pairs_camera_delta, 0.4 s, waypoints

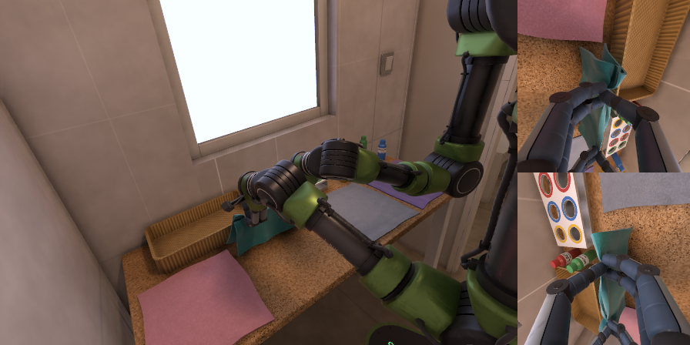R 101 65 727, -13 62 77, 52 70 -48, 0, tips 0 -5 141, 12 7 144, -12 7 144. L -25 116 664, -13 63 77, -53 -70 48, 0, tips 0 2 141, 12 -5 144, -12 -4 143. Base. Camera 517, -13 -88 -45

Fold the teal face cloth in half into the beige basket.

R: position x=+20 y=+35 z=-12 rotation rx=+4.8 ry=-1.9 rz=+2.1 thumb thumb_x=+0 thumb_y=+16 thumb_z=-9 index index_x=+0 index_y=-15 index_z=-7 middle middle_x=+0 middle_y=-15 middle_z=-7 | L: position x=+20 y=+36 z=-12 rotation rx=+4.8 ry=-2.0 rz=+2.7 thumb thumb_x=+0 thumb_y=-16 thumb_z=-10 index index_x=+0 index_y=+15 index_z=-8 middle middle_x=+0 middle_y=+13 middle_z=-7 | base forward=+0 left=+0 turn_left=+0.0
